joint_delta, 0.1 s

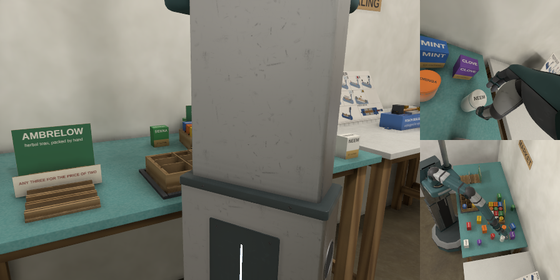R joints -20 87 55 0 0, 715 251 110, 0 0 -100, 94 34 0, 51, tips 15 14 124, 21 79 125, 4 80 125. Torso joints 917. Base. Camera -582 -203 322, 82 52 -25, 53 -85 0

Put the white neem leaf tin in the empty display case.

R501496508494499499t500500500i500500500m500500500 B511500507
